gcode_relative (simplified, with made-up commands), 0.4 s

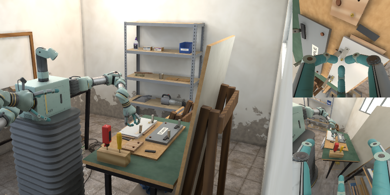R 375 -300 462, 19 94 -29, 95 -25 -17, 142, tips 0 -82 147, 71 41 147, -71 41 147. L 434 409 104, 32 20 -93, -53 -77 -35, 20, tips 0 18 132, 16 -9 133, -16 -9 132. Base. Camera 1343 -1160 859, -44 85 -29, 88 47 1

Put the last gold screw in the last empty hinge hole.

T1 G91 G1 X0.4 Y-0.1 Z-0.1
T2 G91 G1 X22.9 Y-65.2 Z-33.3 A-7.8 B12.3 C-1.1 S20.1
